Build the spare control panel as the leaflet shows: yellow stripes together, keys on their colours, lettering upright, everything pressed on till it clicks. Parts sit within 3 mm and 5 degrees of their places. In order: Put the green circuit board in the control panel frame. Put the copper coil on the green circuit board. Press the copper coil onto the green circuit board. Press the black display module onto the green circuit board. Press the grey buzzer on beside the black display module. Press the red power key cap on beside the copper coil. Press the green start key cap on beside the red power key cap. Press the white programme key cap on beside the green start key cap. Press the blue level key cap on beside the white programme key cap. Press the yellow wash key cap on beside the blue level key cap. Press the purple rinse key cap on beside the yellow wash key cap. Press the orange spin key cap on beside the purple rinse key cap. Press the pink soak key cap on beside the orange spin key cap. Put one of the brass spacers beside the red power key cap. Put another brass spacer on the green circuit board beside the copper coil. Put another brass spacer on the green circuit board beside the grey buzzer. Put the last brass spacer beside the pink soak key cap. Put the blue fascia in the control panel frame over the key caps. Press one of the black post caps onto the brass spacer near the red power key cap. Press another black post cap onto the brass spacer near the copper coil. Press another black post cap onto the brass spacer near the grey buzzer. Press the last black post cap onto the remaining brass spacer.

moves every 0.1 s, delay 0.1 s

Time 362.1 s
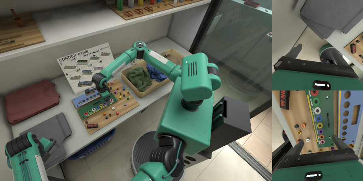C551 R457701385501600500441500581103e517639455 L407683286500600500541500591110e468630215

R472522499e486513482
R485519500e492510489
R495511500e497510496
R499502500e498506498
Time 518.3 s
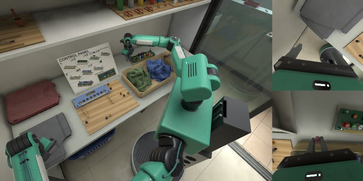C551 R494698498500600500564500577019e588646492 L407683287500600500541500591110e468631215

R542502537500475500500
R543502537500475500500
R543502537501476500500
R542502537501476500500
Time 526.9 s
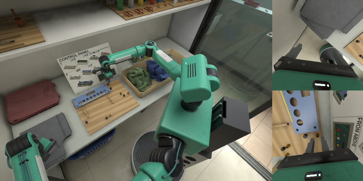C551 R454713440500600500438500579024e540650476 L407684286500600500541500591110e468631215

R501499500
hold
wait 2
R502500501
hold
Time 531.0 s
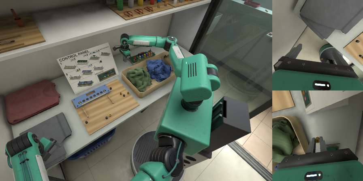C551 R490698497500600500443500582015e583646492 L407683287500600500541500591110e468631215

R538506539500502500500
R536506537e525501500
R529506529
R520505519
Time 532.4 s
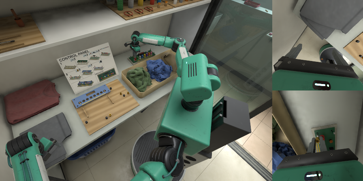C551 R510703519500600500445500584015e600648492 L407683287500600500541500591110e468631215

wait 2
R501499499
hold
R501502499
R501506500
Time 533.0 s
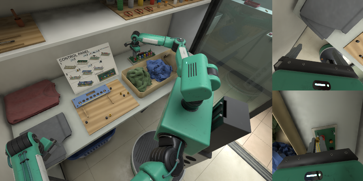C551 R510703519500600500445500584015e600648492 L407683287500600500541500591110e468631215

R502510500
R501510500
R501509500
R501506499
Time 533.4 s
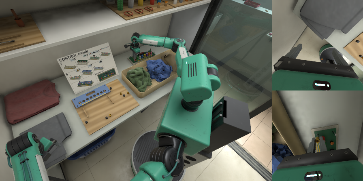C551 R510707519500600500445500584015e600649492 L407683287500600500541500591110e468631215

R501507499
R501510499
R501513499
R501514499
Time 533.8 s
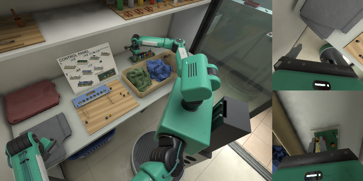C551 R510712519500600500445500584015e600650492 L407683287500600500541500591110e468631215

R501512499
R501510499
R501506499
hold
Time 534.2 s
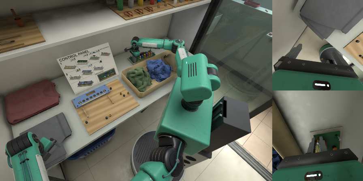C551 R510717519500600500445500584015e599651492 L407683287500600500541500591110e468631215

R501500500
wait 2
R501500499500500500511
hold
R500500500
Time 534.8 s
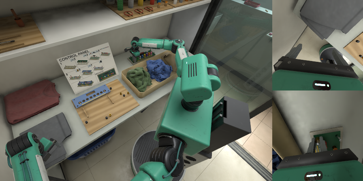C551 R510717519500600500445500584024e599651492 L407683287500600500541500591110e468631215

hold
R501492499
R501481499
R498469496
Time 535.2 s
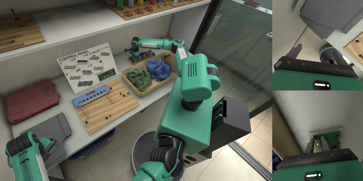C551 R510717519500600500445500584026e599651492 L407683287500600500541500591110e468631215

R493461490
R485463480e488489500
R476473468e481489500
R470483459
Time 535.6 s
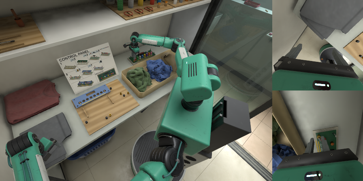C551 R507703515500600500445500584026e598648492 L407683287500600500541500591110e468631215

R467489455
R467491456
R468492456
R469492455
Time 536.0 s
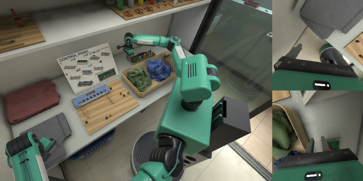C551 R494697498500600500445500584026e587645492 L407683287500600500541500591110e468631215

R470493454
R472493452e467495494
R475494451e465493492
R480495449e469494492
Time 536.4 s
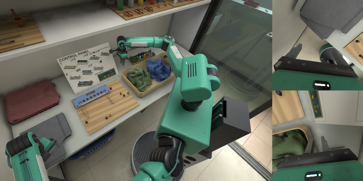C551 R481695478500600500445500584026e574644490 L407683287500600500541500591110e468631215

R487497447
R496497446
R507499447
R517499449
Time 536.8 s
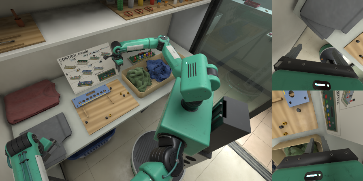C551 R475693459500600500445500584026e563642487 L407683287500600500541500591110e468631215

R525499450
R530499452e500497500
R533499455e499496499
R534505458e500498500
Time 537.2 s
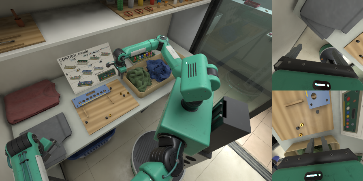C551 R484693436500600500445500584026e562641487 L407683287500600500541500591110e468631215

R532515462
R525528470
R517540481
R510541490
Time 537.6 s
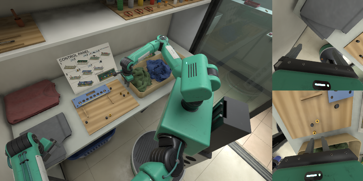C551 R496699420500600500445500584026e561643486 L407683286500600500541500591110e468631215

R505532497
R502520499
hold
R501501500
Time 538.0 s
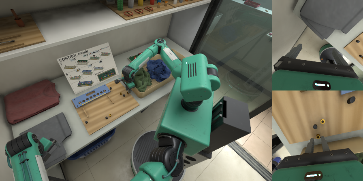C551 R498714417501600500445500584026e560650486 L407683287500600500541500591110e468631215

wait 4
R501499501
hold
hold
hold
R502505501
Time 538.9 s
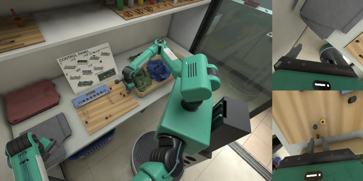C551 R498714417500600500445500584026e560650486 L407683287500600500541500591110e468631215

R502511502
R502514502
R501514501
R501510501
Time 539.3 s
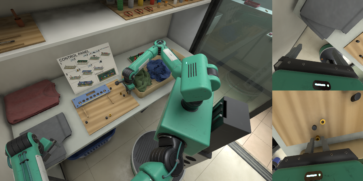C551 R499718418500600500445500584026e561652486 L407683287500600500541500591110e468631215

R501506500
hold
hold
R501499500500500501474
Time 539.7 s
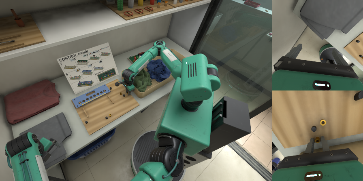C551 R498721418500600500445500584026e561653486 L407683287500600500541500591110e468631215

hold
hold
hold
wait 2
R501488500
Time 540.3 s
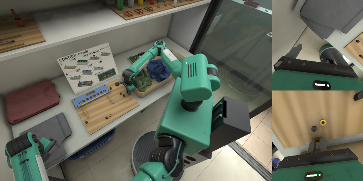C551 R498721418500600500445500584015e561653486 L407683287500600500541500591110e468631215

R501474501e499486500
R500460502e500478500 Le498499503
R499452504
R495448510
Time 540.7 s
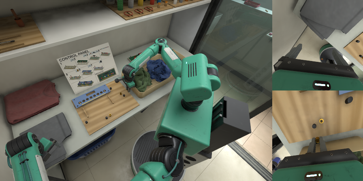C551 R498709419499600500445500584014e562648487 L407684286500600500541500591110e468631215

R490450518500500499500
R484461529
R479473539
R476487546
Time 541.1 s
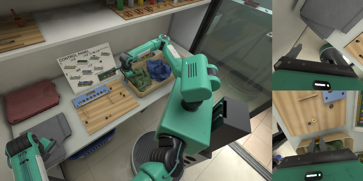C551 R493691428500600500445501584014e564641487 L407683286500600500541500591110e468631215

R475495549e503500501
R478500551e503501501
R482500552e504500501
R488500553
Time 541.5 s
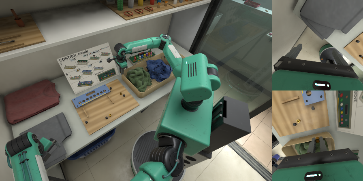C551 R483689448501600499445501584014e566640488 L407684287500600500541500591110e468630215

R493500555
R500501556
R505503555
R511505554
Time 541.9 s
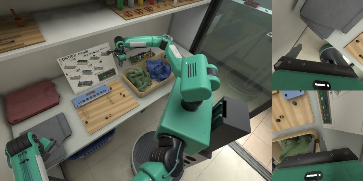C551 R480689471500600499445501584014e571641489 L407683287500600500541500591110e468631215

R514507553
R517509553e516502503
R518510552
R519510551
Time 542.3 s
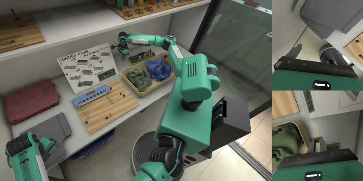C551 R485692490500600499445501584014e578643491 L407683287500600500541500591110e468631215

R520512550
R521512550
R521511550
R520511548
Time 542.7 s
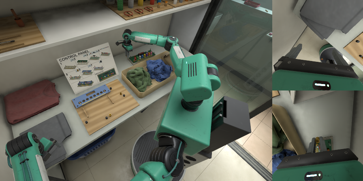C551 R493698515500600499445501584014e584645492 L407683287500600500541500591110e468631215

R518511544
R515510534
R511508523
R505503511
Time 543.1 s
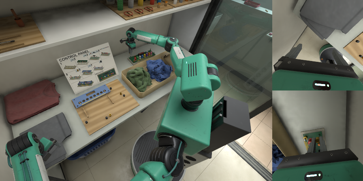C551 R500703531500600499445501584014e585648492 L407683287500600500541500591110e468631215

R502500503
hold
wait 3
R500498498
hold
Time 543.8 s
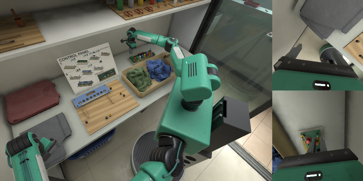C551 R501703533500600500445500584014e585648492 L407683287500600500541500591110e468631215

hold
hold
R501504499
R502509499
R502511500
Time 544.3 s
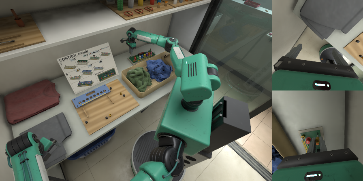C551 R501704533500600500445500584014e585648492 L407683287500600500541500591110e468631215

R501510500
R501507499
R501506499
R501508499e497500500
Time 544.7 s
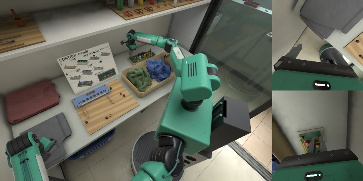C551 R501708533500600500445500584014e585650492 L407683287500600500541500591110e468631215

R501511499
R501513499
R501514499
R500512499
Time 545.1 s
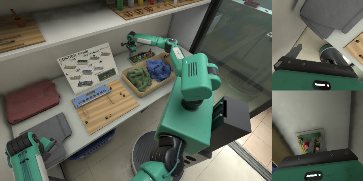C551 R501713533500600500445500584014e585650492 L407683287500600500541500591110e468630215

R501508499
R501504499
hold
hold
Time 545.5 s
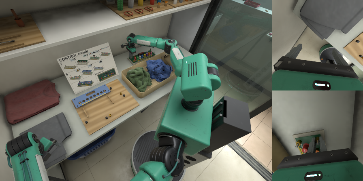C551 R501717533500600500445500584014e584652492 L407683287500600500541500591110e468630215

hold
R501501499500500500512
hold
hold
hold
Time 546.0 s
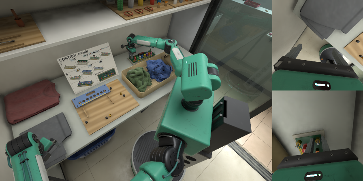C551 R501717533500600500445500584026e584652492 L407683287500600500541500591110e468630215

R501492499
R501481499
R500466498
R498455495500501500500
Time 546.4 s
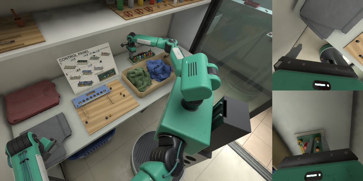C551 R501713533500600500445500584026e585651492 L407683287500600500541500591110e468630215

R493453486500503500500
R485461472500504500500
R479474460500504500500
R475488452500504500500e487492498
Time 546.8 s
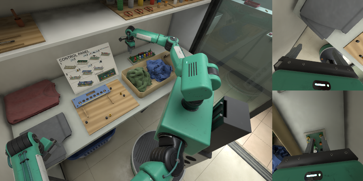C551 R497696525500600500449500586026e584646492 L407683287500600500541500591110e468630215

R474495450500504500500
R474498450500504500500
R475499450500504500500
R476500449499504500500
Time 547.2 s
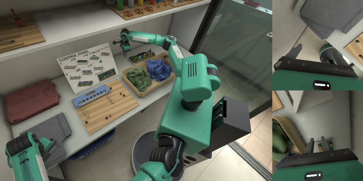C551 R487693507500600501453499588026e579644491 L407683287500600500541500591110e468631215

R476500448499504500500
R477499448500504500500
R480499448500504500500
R483499447500504500500e476496493
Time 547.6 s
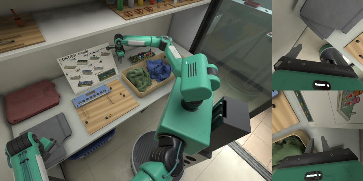C551 R476694483500600501459499591026e570644489 L407683287500600500541500591110e468631215

R487500446499504500500e475495492
R490500444499504500500
R496503445500504500500
R503506445500504501500
